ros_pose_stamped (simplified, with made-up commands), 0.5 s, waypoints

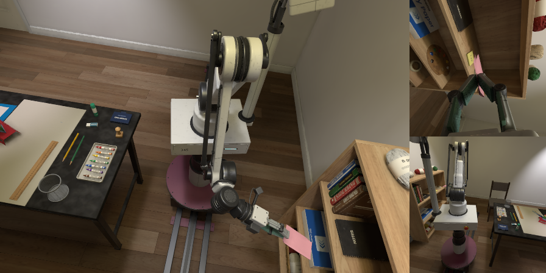R 596 203 177, 40 85 -34, 15 30 94, 2. Base. Camera 814 -170 1020, -61 12 -79, 8 99 9
pose: {position: {x: 0.5955, y: 0.2032, z: 0.1770}, orientation: {x: 0.178, y: 0.798, z: 0.563, w: 0.124}}
gripper: {position: 0.0023}
base: {forward: 0.0000, left: 0.0000, turn_left: 0.000}

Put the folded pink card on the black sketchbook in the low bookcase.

pose: {position: {x: 0.5951, y: 0.2021, z: 0.1775}, orientation: {x: 0.178, y: 0.798, z: 0.563, w: 0.124}}
gripper: {position: 0.0000}
base: {forward: 0.0146, left: -0.0032, turn_left: 0.179}
